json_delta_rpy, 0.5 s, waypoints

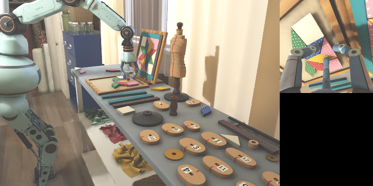R 536 -318 35, 0 0 -100, 51 -86 0, 41, tips 0 -29 147, 25 14 146, -24 14 147. Base. Camera 25 -1521 394, 41 85 -33, 90 -44 -1

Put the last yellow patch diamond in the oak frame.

{"arm": {"position": {"x": 0.0, "y": -0.1, "z": 6.8}, "rotation": {"roll": 1.2, "pitch": -0.7, "yaw": 5.3}, "grip": 0.31, "thumb": {"thumb_x": 0.0, "thumb_y": -0.4, "thumb_z": 0.0}, "index": {"index_x": 0.6, "index_y": 0.2, "index_z": 0.0}, "middle": {"middle_x": -1.5, "middle_y": 0.3, "middle_z": -0.1}}}
